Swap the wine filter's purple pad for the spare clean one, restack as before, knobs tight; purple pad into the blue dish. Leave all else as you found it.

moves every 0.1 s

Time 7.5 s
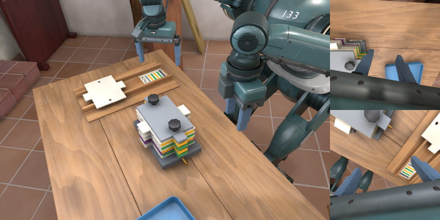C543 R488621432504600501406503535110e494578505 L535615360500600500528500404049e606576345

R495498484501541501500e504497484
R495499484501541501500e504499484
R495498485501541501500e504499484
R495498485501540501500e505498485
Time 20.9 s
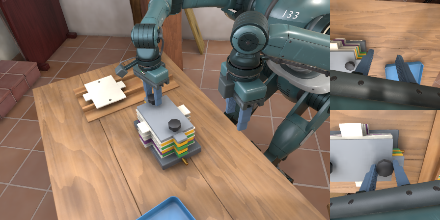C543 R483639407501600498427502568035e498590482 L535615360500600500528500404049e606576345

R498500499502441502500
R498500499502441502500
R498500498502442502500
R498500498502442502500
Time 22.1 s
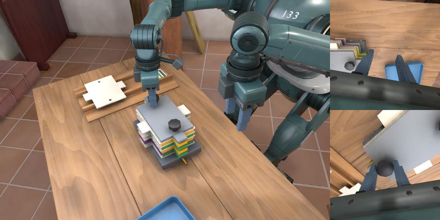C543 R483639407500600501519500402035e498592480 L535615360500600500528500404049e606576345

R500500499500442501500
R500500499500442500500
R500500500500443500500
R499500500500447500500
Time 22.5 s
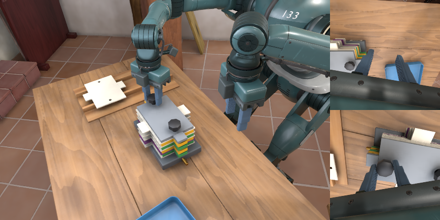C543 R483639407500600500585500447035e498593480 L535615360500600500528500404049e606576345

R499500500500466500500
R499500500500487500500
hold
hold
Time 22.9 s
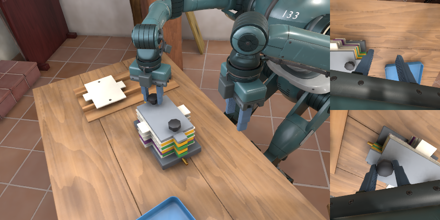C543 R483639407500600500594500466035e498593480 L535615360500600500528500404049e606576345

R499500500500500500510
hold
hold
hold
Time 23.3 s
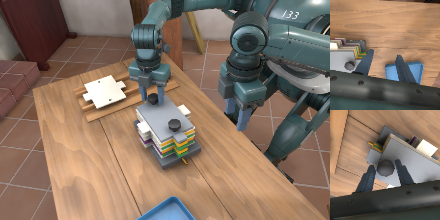C543 R483639407500600500594500466045e498593480 L535615360500600500528500404049e606576345

R500500500500504500500
R500500500500523500500
R500500500500544500500
R500500500500555500500
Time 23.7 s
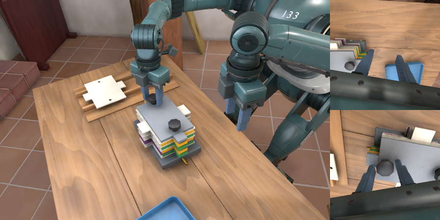C543 R483639407500600500572500431045e498593480 L535615360500600500528500404049e606576345

R500500500499557501500
R500500500499558501500
R500500501499558500500
R500500500499558500500e500496500
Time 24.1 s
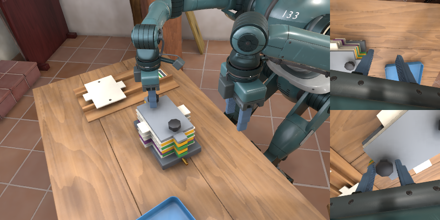C543 R483639407500600500497500400045e498593480 L535615360500600500528500404049e606576345

R500500500499558500500
R500500500499557500500
R500500500499557500500
R500499500500558501500
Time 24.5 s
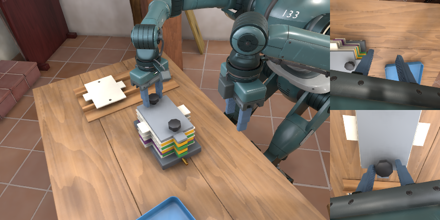C543 R483639407500600500432500427045e498591480 L535615360500600500528500404049e606576345

R500499500500558501500
R500500500499557500500
R500501500499557500500
R500501500499558500500
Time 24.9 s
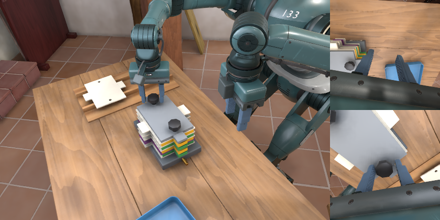C543 R483639407500600500401500512045e498591480 L535615360500600500528500404049e606576345

R500500500499558501500e501494500
R500500500499558501500
R500499500499558500500
R500500500499557500500
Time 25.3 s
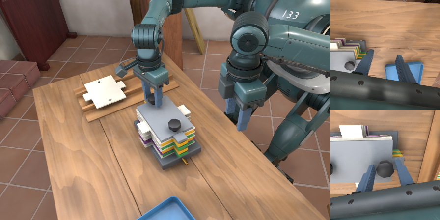C543 R483639407500600500434500575045e498589481 L535615360500600500528500404049e606576345

R500500500500557500500
R500500500500558500500
R500500500499558500500
R500500500499558501500
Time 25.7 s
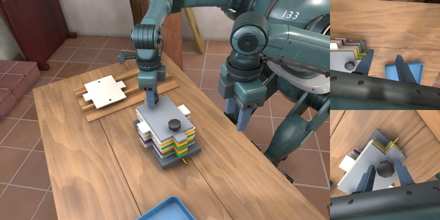C543 R483639407500600500521500598045e499588480 L535615360500600500528500404049e606576345

R500500500499558501500
R500500500499557500500
R500500500499557500500
R500500500500557500500
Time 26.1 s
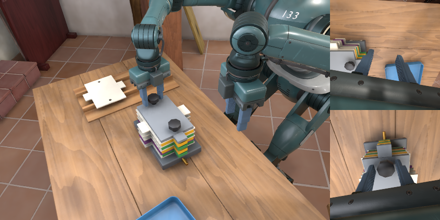C543 R483639407499600500586501550045e499587481 L535615360500600500528500404049e606576345

R500500500500553500500
R500500500499534500500
hold
R500500500500502500500
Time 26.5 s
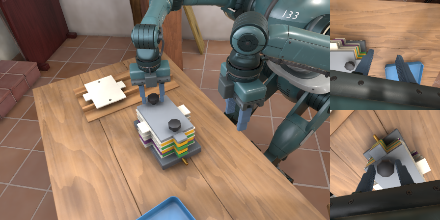C543 R483639407500600500599500512045e499586481 L535615360500600500528500404049e606576345

R500500500500500500460
R500500500500500500460
R500500500500500500460
R498499500500500500464
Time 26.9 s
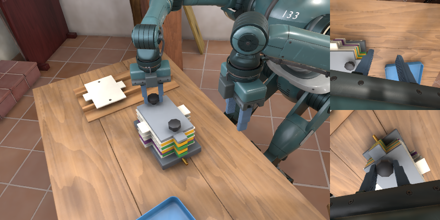C543 R483639407500600500599500512035e499586481 L535615360500600500528500404049e606576345

R498499500500496500500
R498499500500477500500
R498499500501457500500
R498499500501445500500
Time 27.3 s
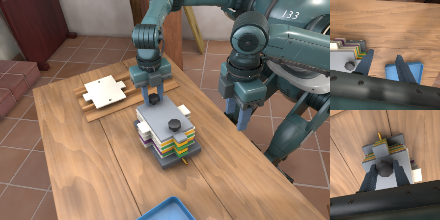C543 R483639407500600500586500550035e499587481 L535615360500600500528500404049e606576345

R498499500501442500500
R498499500501442500500
R498499500502442500500
R498499500502442500500
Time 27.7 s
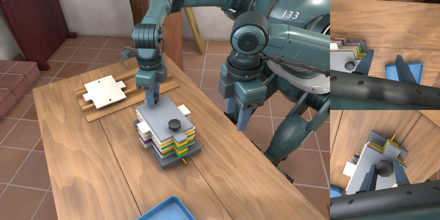C543 R483639407500600499521501598035e498588481 L535615360500600500528500404049e606576345

R498499500502442501500
R498499500502441501500
R498499499502441501500
R498499499502442501500
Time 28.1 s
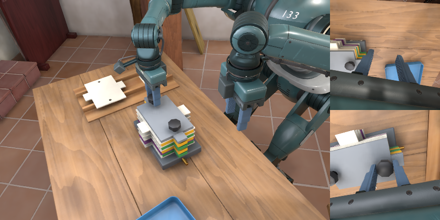C543 R483639407501600499442502581035e498590481 L535615360500600500528500404049e606576345

R498499499502441502500
R498499499502441502500
R498499499502441502500
R498499499502442502500
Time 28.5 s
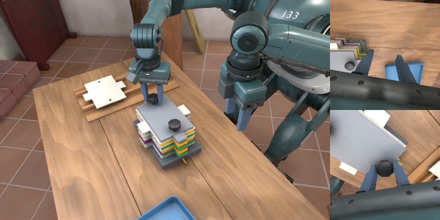C543 R483639407502600499401502512035e498591481 L535615360500600500528500404049e606576345

R498499499501442502500
R498499499501441502500
R498499499501441502500
R499499499501441502500
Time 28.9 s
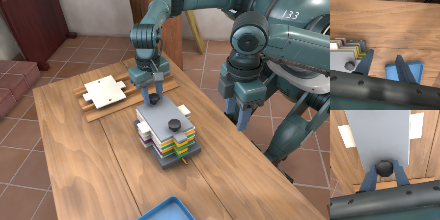C543 R483639407502600500424501435035e498592481 L535615360500600500528500404049e606576345

R499499499500441502500
R499499499500441502500
R499499499500442502500
R499499499500442501500
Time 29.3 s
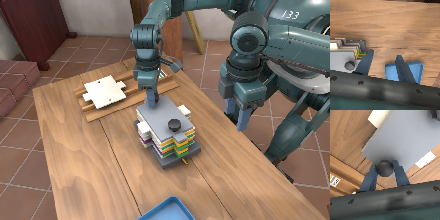C543 R483639407501600500499500400035e498592480 L535615360500600500528500404049e606576345

R499499499500442501500
R499499499500443501500
R499499499500443501500
R499499500500442501500
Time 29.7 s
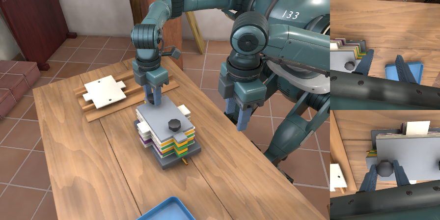C543 R483639407500600500572500431035e498593480 L535615360500600500528500404049e606576345

R499499500500446500500
R499499500500466500500
R499499500500487501500
hold
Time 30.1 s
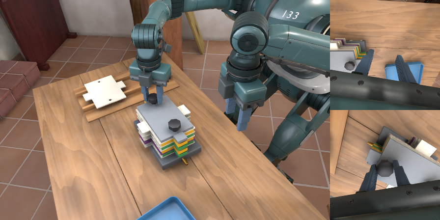C543 R483639407500600500594500466035e498593480 L535615360500600500528500404049e606576345

hold
R499499500500501500510
hold
hold
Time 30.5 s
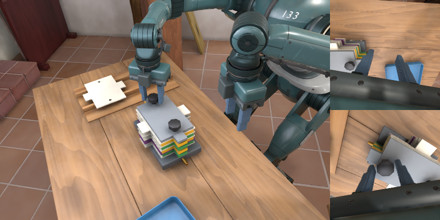C543 R483638407500600500594500466045e498593480 L535615360500600500528500404049e606576345

hold
R500501500500512501500
R500501500500534501500
R500500500500550500500
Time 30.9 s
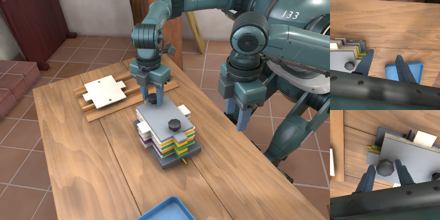C543 R483639407499600500579501438045e498593480 L535615360500600500528500404049e606576345

R500500500499556500500
R500500500499558500500
R500500500499558500500
R500500500499558500500e500495501
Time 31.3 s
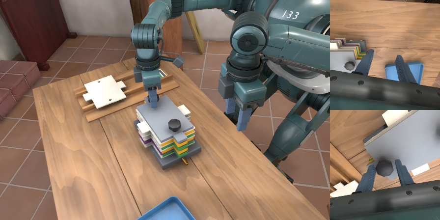C543 R483639407500600500518500402045e498593480 L535615360500600500528500404049e606576345

R500500500499558501500
R500499500499558501500
R500500500499557500500
R500500500499557500500
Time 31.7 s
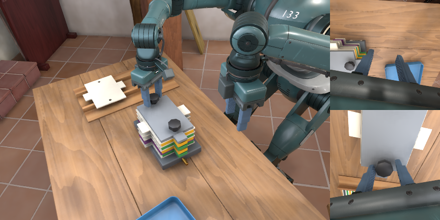C543 R483638407500600500432499427045e498591480 L535615360500600500528500404049e606576345

R500500501500558500500
R500500500500558500500
R500500500499558500500
R500500500499558501500
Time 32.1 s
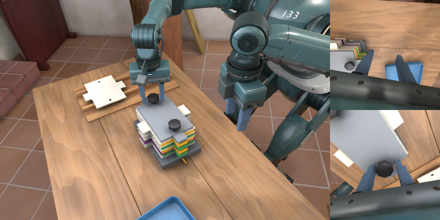C543 R483638407500600500400500502045e498590480 L535615360500600500528500404049e606576345

R500500500499557501500
R500500500499557500500
R500500500499558500500
R500500500499558500500
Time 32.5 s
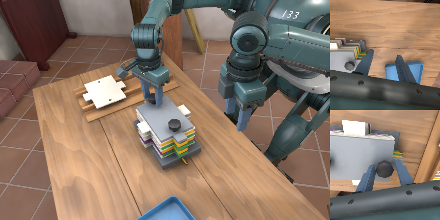C543 R483639407500600500434500575045e498590481 L535615360500600500528500404049e606576345

R500500500499558500500
R500500500500558500500
R500500500500558500500e502494499
R500500500500557501500
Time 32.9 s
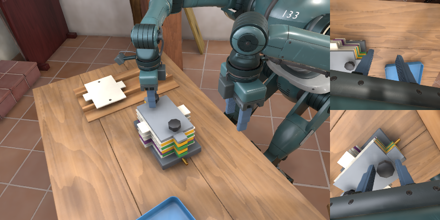C543 R483639407500600500501500600045e498588480 L535615360500600500528500404049e606576345

R500500500499557501500
R500500500499558500500
R500500500499558500500
R500500500499557500500
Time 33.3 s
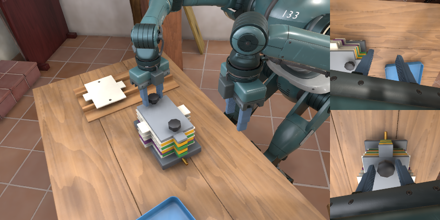C543 R483639407500600500581500559045e499587481 L535615360500600500528500404049e606576345

R500500500500556500500
R500500500500545500500
R500500500500523500500
hold
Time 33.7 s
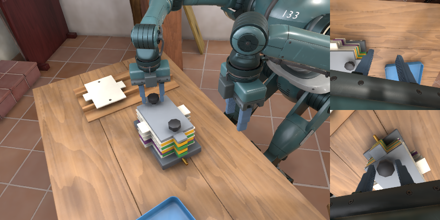C543 R483639407500600500599500512045e499586480 L535615360500600500528500404049e606576345

hold
R500499500500500500460
R500500500500500500460
R500500500500500500460
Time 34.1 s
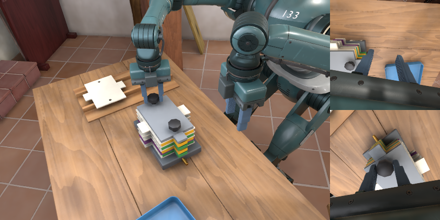C543 R483638407500600500599500512035e499586480 L535615360500600500528500404049e606576345

R498500500500500501464
hold
hold
R498500500500488500500
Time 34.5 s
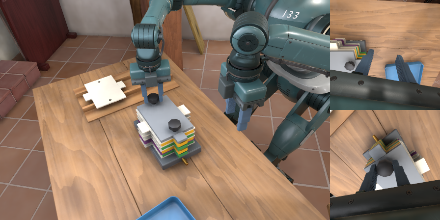C543 R483638407500600500599500512035e499586480 L535615360500600500528500404049e606576345

R498500500500466500500
R498500500500449500500
R498500500500443500500
R498500500501442500500
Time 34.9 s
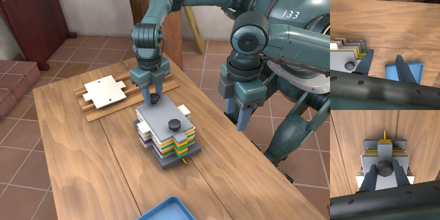C543 R483638407500600500567500574035e499587481 L535615360500600500528500404049e606576345

R498500500501442500500
R498500500501442500500
R498500500501442500500
R498500500502442500500
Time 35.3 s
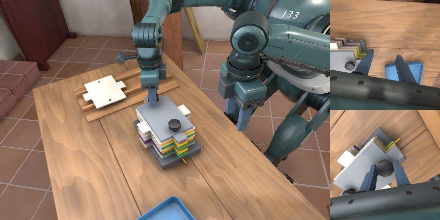C543 R483638407500600499501501600035e498588481 L535615360500600500528500404049e606576345

R498500499502442500500
R498500499502442501500
R498500499502441501500
R498500499502441501500
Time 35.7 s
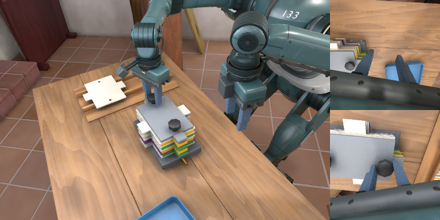C543 R483638407501600499427501568035e498590481 L535615360500600500528500404049e606576345

R498500499502442501500
R498500499502442502500
R498500499502441502500
R498500499502441502500
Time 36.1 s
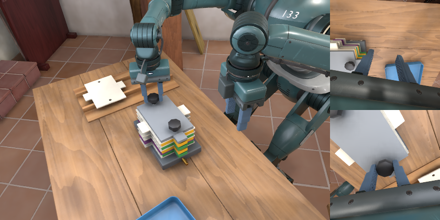C543 R483638407501600499400501491035e498591481 L535615360500600500528500404049e606576345

R498500499501442502500
R499500499501442502500
R499500499501441502500
R499500499501441502500
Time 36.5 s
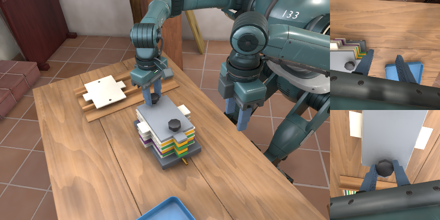C543 R483638407501600500448501414035e498592480 L535615360500600500528500404049e606576345

R499499499501441502500
R499499499500442501500
R499498499500442501500
R499498499500442501500
